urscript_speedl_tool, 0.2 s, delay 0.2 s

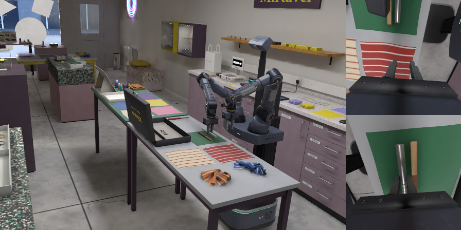R 317 885 2394, 0 100 1, -90 0 -43, 18. L 431 783 2231, 0 100 0, 90 0 44, 35. Base. Camera 1774, 1 30 95, 100 -4 0

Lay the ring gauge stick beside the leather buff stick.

speedl(in_tool([0.000, 0.001, 0.021, 0.00, 0.00, 0.00]), a=5) # right
rq_move(231) # right
speedl(in_tool([0.002, 0.000, 0.000, 0.00, 0.00, 0.00]), a=5) # left
rq_move(174) # left
set_base([0.000, 0.000, 0.00])
